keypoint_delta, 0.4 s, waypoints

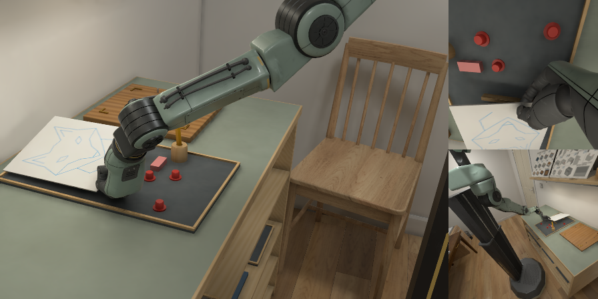R -215 554 985, -57 25 78, 15 97 -20, 0, tips 20 58 145, 21 75 148, 8 52 87, -14 48 78. Camera 616, 3 46 89, 100 -6 0

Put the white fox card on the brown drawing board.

R501500501500496501501504499t504525488i506471488m500500494r500500495
